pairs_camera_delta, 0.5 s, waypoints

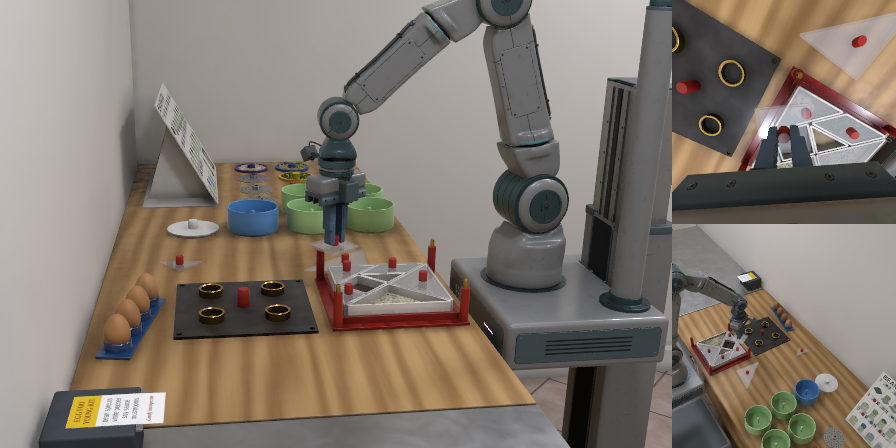R -3 24 1575, -3 95 30, 73 -18 66, 14. Base. Camera 609, 2 -95 -30

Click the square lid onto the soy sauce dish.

position x=+51 y=+54 z=-20 rotation rx=+0.5 ry=-10.2 rz=-3.4 grip=-14 | base forward=+0 left=+0 turn_left=+0.0
